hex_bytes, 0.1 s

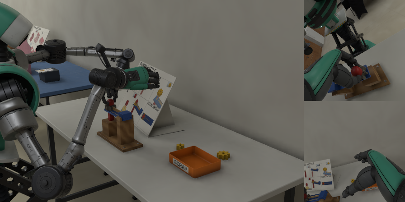R -57 354 1327, -1 51 86, 96 -24 15, 96, tips 15 -12 123, 21 106 124, 4 106 125, -13 107 122, -28 104 102. L -202 552 1732, 0 100 1, 78 -1 63, 24, tips 15 -25 124, 24 -64 126, 6 -65 125, -10 -40 61, -21 -39 55. Base. Camera 1484, -1 31 95, 100 2 0

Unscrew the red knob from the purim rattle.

8008008008008008000008008008008008008008008008008008008008008008008097FA80A807804632E658008008008008008008008008008018017F37F87FF7F0800800800
